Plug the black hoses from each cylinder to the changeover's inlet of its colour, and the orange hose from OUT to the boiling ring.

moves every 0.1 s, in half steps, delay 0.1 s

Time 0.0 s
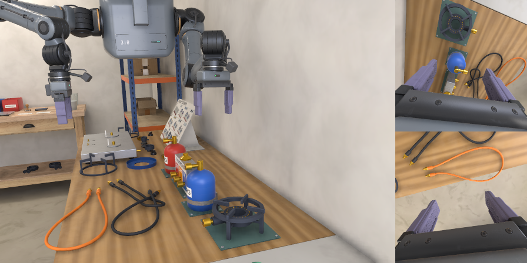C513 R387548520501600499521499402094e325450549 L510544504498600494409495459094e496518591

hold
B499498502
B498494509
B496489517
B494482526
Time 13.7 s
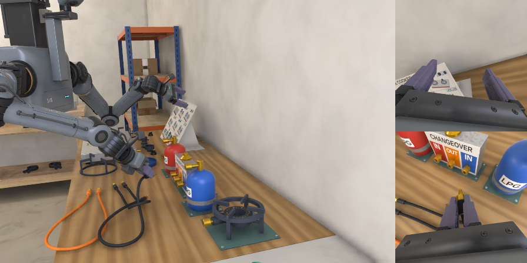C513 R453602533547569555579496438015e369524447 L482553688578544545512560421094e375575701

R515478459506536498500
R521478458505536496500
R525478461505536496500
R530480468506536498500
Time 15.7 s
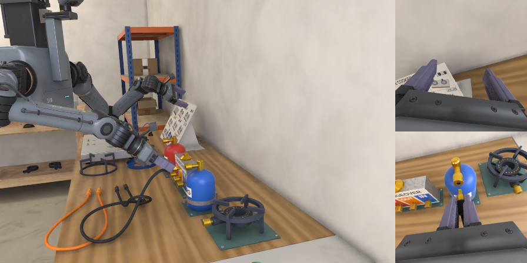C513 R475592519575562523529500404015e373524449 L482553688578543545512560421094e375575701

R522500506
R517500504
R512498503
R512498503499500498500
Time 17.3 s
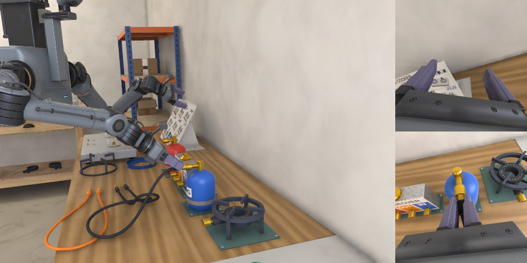C513 R482592521574563522529500404016e381525453 L480554687578544545512560421094e375575701

hold
R528488510
R515492504502500495500
R505494502
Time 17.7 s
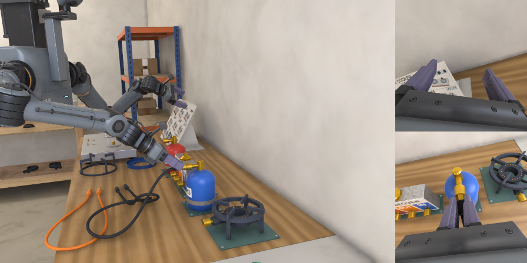C513 R482592521575563522529500404015e380525452 L481554688578544545512560421094e375575701

R497496499501498497500
R496496500
R496498500501500497515
hold
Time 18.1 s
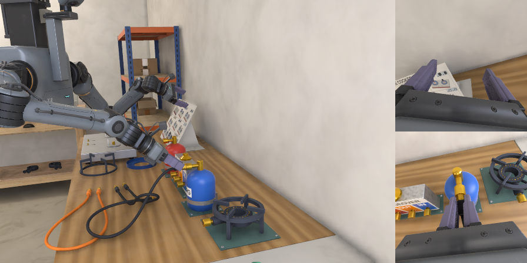C513 R482592521575562523529500404015e379525452 L482553688578543545512560421094e375575701

hold
hold
hold
R497498497
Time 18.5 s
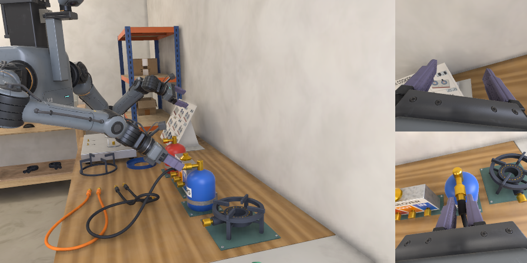C513 R481592521575562523529500404030e379525452 L482553688578543545512560421094e375575701

hold
hold
hold
R488484498
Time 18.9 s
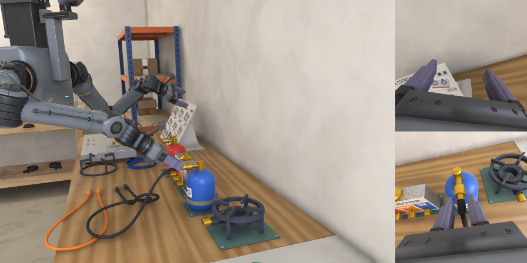C513 R481591521576561523529500404030e378525451 L482553688578543545512560421094e375575701

R476470499499498503500
R462466503497488503500
R454470513496480506500
R445482524493474509500e483474490
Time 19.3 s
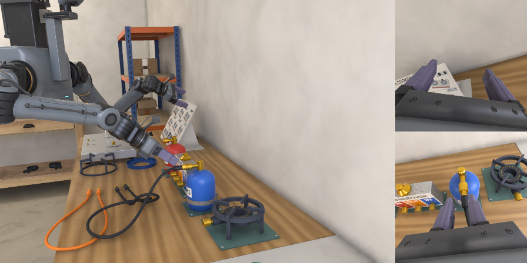C513 R475585521573563526535499406030e375523449 L482553688578543545512560421094e375575701

R441498534491470510496
R440516539493468509500
R441532536493468509500
R448544526491468510500
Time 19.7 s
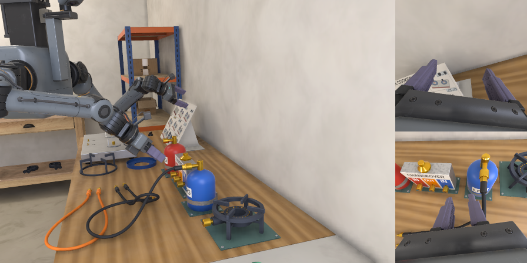C513 R462586529561570538555497416030e371519447 L482553688578543545512560421094e374574701

R454552520491468510500
R460558513493468509500
R463562505493468509500
R466564497491468510500
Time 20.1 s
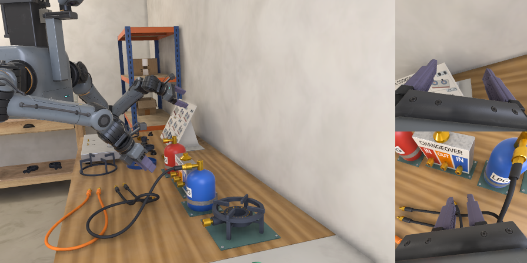C513 R452598533545576546574497433026e372521448 L482553688578544545512560421094e374574701

R471564493491468510500e519504509
R478556494493472509500
R483546492494478507500
R486536493495484504500
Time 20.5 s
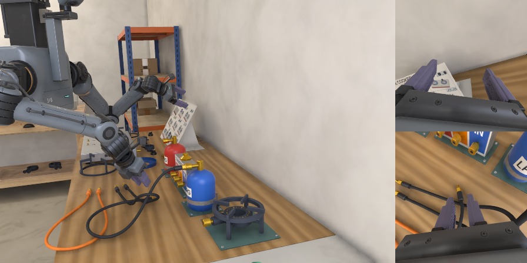C513 R446611532529581550587499451026e375523449 L482553688578544545512560421094e374574701

R489528494497488503500
R495516498
hold
R500500500
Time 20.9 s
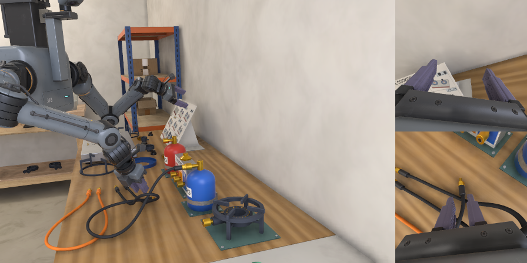C513 R444616531524583551590500457026e377525451 L482553688578543545512560421094e374574701

hold
R501500502
R508506514
R516516528498500501500
R519528535
R520538537498500501500
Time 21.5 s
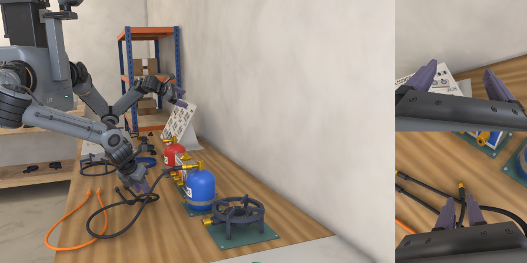C513 R446618533523583550590500457026e381526453 L482553688578544545512560421094e374574701

R512540528
R507534517
R505526507
R504518505
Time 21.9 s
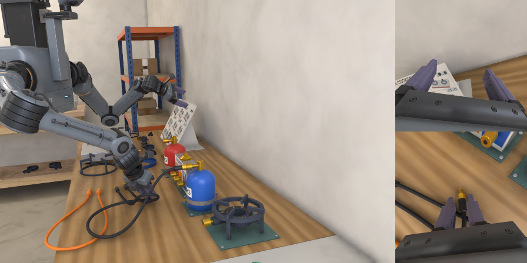C513 R449626540523584550590501457026e387531458 L482553688578543545512560421094e375574701

hold
hold
R499500498499500498474
hold
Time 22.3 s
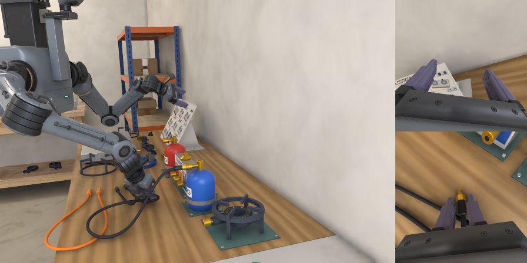C513 R449628540523584550590500457026e388532459 L482553688578543545512560421094e374574701

R498500501
hold
hold
hold
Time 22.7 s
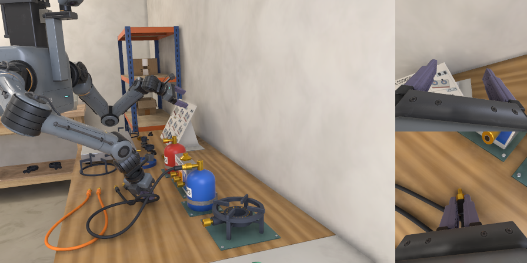C513 R449628540524584549590500457015e387532459 L482553688578544545512560421094e374574701

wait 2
R504492505502506499500
R508486508503514497500
R510484509505520496500
R512484512506526493500
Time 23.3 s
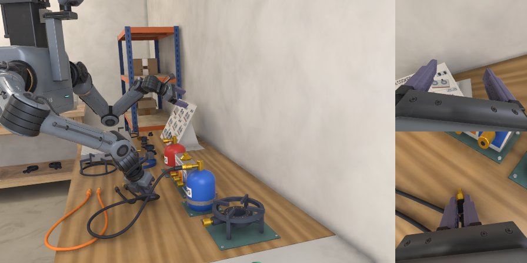C513 R450627541528583549587499451015e387532459 L482553688578543545512560421094e374574701

R513486514507530491500
R515486515509534490500
R516488517509534490500
R516490517509534490500e497516503
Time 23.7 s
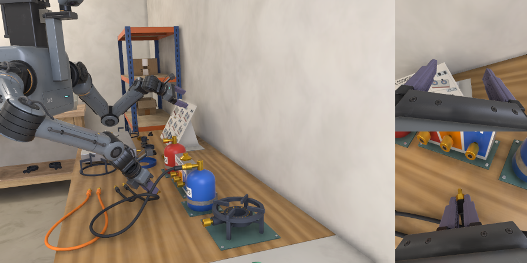C513 R454623544545578545573497432015e384535457 L482553688578544545512560421094e374574701

R516490517509534490500
R518492516509536490500
R516496517509536492500
R516496517507534491500
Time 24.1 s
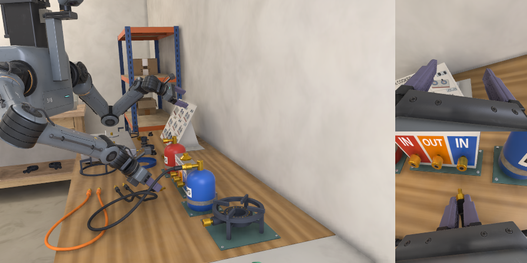C513 R457622548561571535552498415015e384540459 L482553688578544545512560421094e374574701

R513498514507530491500
R510500513506524493500
R508500509505518496500
R507498506503512497500
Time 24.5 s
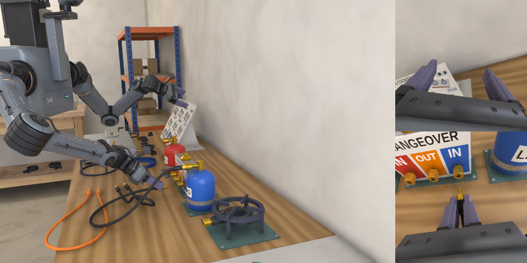C513 R460621551571566525533500406015e385546463 L482553688578544545512560421094e374574701

R503500503501506497500
hold
hold
hold
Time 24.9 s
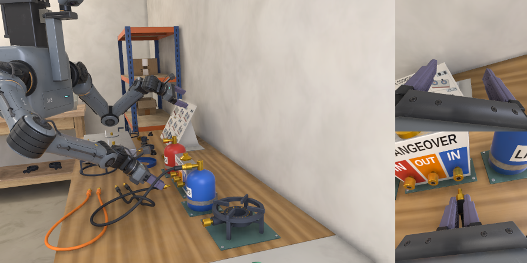C513 R461621552573565522529500404015e386548465 L482553688578544545512560421094e374574701

hold
hold
R512498503
R522498506
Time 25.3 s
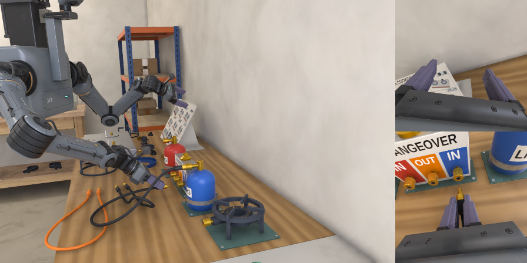C513 R461621552573565522529500404015e386548465 L482553688578544545512560421094e374574701

R527498508
R527498508
R525500509
R520500507
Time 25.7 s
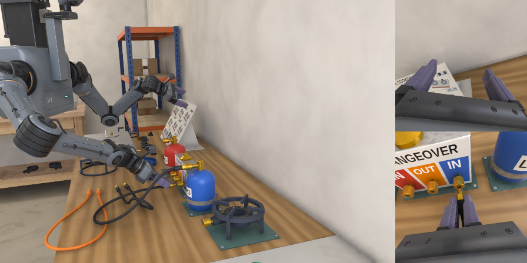C513 R467621554573565523530500404015e388548467 L482553688578544545512560421094e374574701

R515498504
R512496503501500497500
R512496503
hold
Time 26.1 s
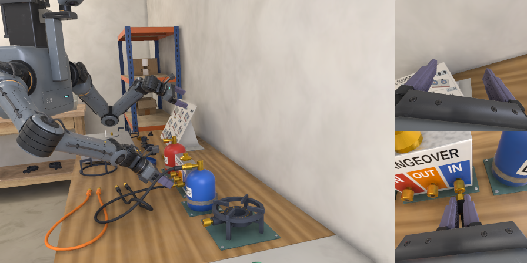C513 R469621554573565523530500405015e390549469 L482553688578544545512560421094e374574701

hold
hold
R515494504
R527492506500502496500
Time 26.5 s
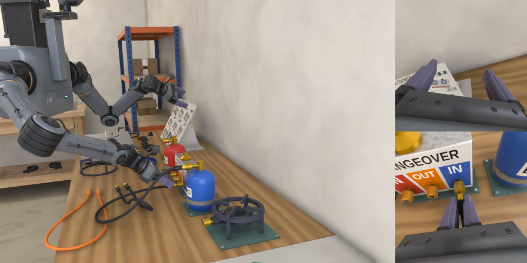C513 R469621554573565523530500405015e390549469 L482553688578544545512560421094e374574701

R532488508
R539486510502500495500
R541486511503500492500
R541484511
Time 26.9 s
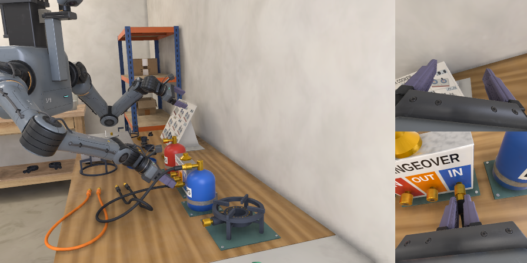C513 R471621555573565522530499405016e392549471 L481554688578544545512560421094e374574701

hold
hold
hold
R529486507504500494500
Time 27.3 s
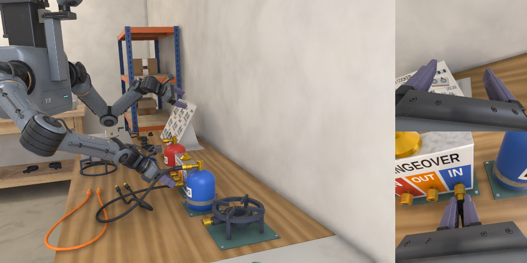C513 R471621555573565522530499404015e392549471 L481554687578544545512560421094e374574701

R517490504
R504492500503500497500
R497494499
R495496498501500497500
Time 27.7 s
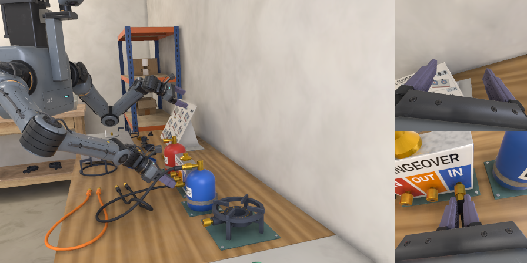C513 R471621555573565523530500405015e391549470 L482553688578544545512560421094e374574701

R496496500501500497515
hold
hold
hold
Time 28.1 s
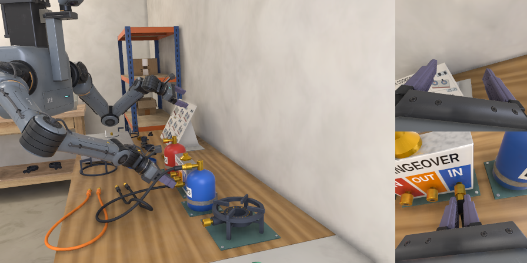C513 R471621555573564523530500404017e391549470 L482553688578543545512560421094e375574701

hold
hold
hold
hold
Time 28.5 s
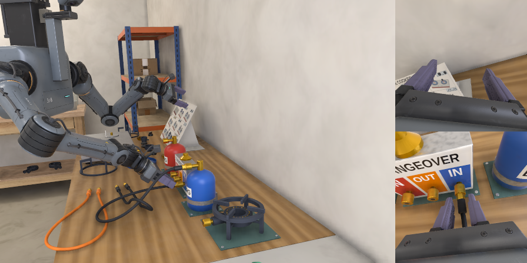C513 R471621555574564523530500404030e390549469 L482553688578543545512560421094e374574701

hold
R488484497e498486490
R475468498500498500500
R473468498498486501500
R476478504498474501500
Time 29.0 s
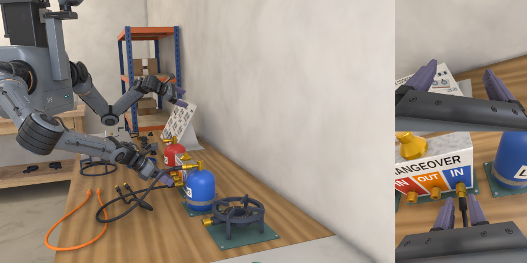C513 R468617554574564523530500405030e390547467 L482553688578543545512560421094e374574701

R478484505498466501500
R477488508498464501495
R475492508498462501500
R474492511498462501500
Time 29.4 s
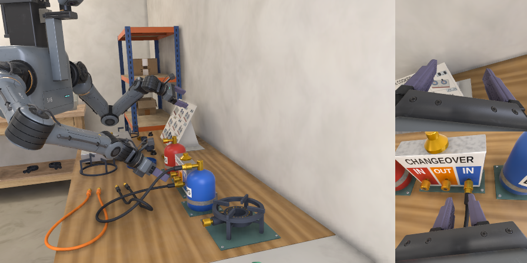C513 R462613555566565538551499414030e386541462 L482553688578544545512560421094e374574701

R472494510498462501500
R472496510498462501500
R472498510499462503500
R472500510499462503500
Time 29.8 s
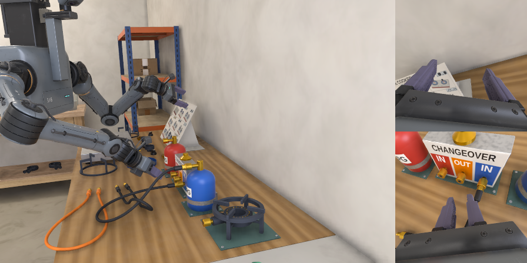C513 R456612558552565555574498433025e385537459 L482553688578544545512560421094e374574701

R472502510498462501500
R471504508496460502500
R472504510498460501500
R472504510498462501500
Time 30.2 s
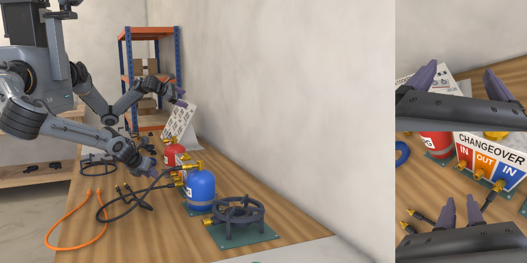C513 R450612560533567566590498457025e386534458 L482553688578544545512560421094e374574701

R472504510498462501500
R471506508498462501500e526482515
R471506508498462501500
R472504505496462502500
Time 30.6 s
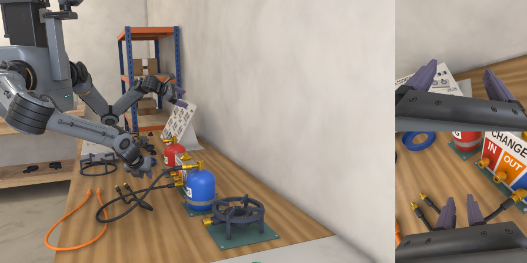C513 R443614562512568572599498485025e390531461 L482553688578544545512560421094e374574701

R470504506496462502500
R471506508498462501500
R472506505498462501500
R472506505498462501500
